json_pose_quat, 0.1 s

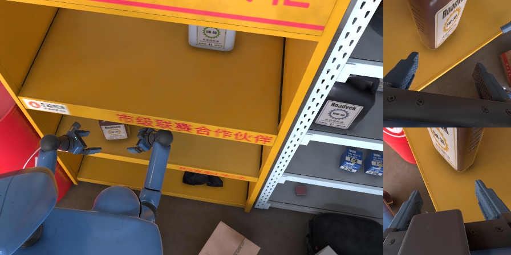R 558 -249 623, 39 57 -72, 82 -57 0, 94. L 569 -55 648, 32 -60 -74, -88 -47 0, 94. Camera -272 -363 2186, 48 -8 -87, -15 -99 1
{"right": {"position": [0.558, -0.249, 0.623], "rotation": [0.173, -0.821, -0.433, -0.329], "gripper": 0.094}, "left": {"position": [0.569, -0.055, 0.648], "rotation": [0.186, 0.800, -0.478, 0.313], "gripper": 0.094}}

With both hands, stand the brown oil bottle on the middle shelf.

{"right": {"position": [0.527, -0.248, 0.623], "rotation": [0.175, -0.822, -0.427, -0.334]}, "left": {"position": [0.537, -0.051, 0.648], "rotation": [0.175, 0.808, -0.476, 0.298]}}
